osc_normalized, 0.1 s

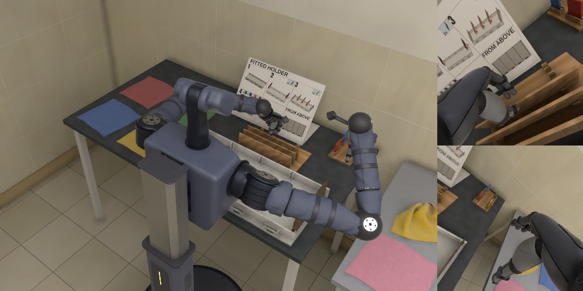R 486 -370 319, 0 0 -100, 100 0 0, 96, tips 15 -12 123, 21 106 124, 4 106 125, -13 107 122, -28 104 102. L 647 34 90, 0 0 -100, -100 1 0, 17, tips 15 -31 124, 23 -63 126, 6 -62 125, -10 -41 66, -21 -39 59. Base. Camera -742 -638 1336, 62 43 -66, 59 -81 2

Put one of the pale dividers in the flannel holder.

[0.000, 0.000, 0.000, 0.000, 0.000, 0.000, -1.00, 0.000, 0.000, 0.000, 0.000, 0.000, 0.000, 0.000, 0.000, 0.000, 0.000, 0.000, 0.000, 0.000, 0.000, 0.000, -0.001, -0.001, -0.028, 0.000, 0.000, 0.000, 0.65, 0.000, 0.000, 0.000, 0.000, 0.000, 0.000, 0.000, 0.000, 0.000, 0.000, 0.000, 0.000, 0.000, 0.000, 0.000, 0.000, 0.000, 0.000]
